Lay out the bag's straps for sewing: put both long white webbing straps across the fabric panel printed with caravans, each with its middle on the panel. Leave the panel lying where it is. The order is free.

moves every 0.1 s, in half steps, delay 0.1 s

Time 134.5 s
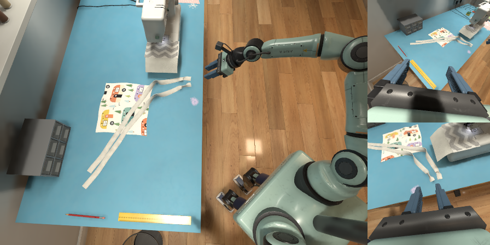C572 R518688374434574508512500599035e620616339 L483634203447559561578505562094e580570185

hold
hold
hold
hold
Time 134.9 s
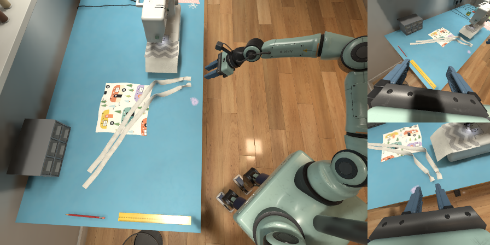C572 R518688374434574508512500599035e620616339 L483634203447559561578505562094e580570185

done
